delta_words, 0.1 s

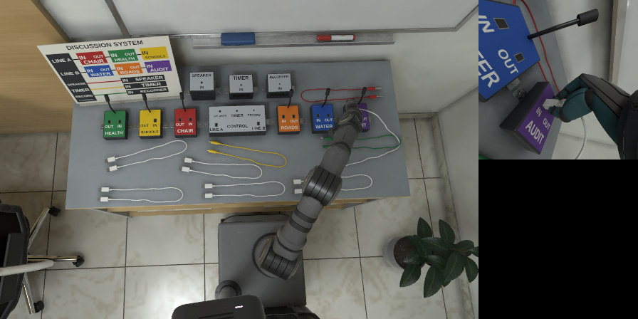R 460 1219 476, 49 87 4, -2 -3 100, 3, tips 11 29 103, 13 50 105, 6 38 53. Base. Camera 1280, 2 97 23, 100 -2 0

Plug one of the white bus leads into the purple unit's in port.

R down 15 near 3 tipnear 1 close 3t506532483i507468481m500500500 B500500500
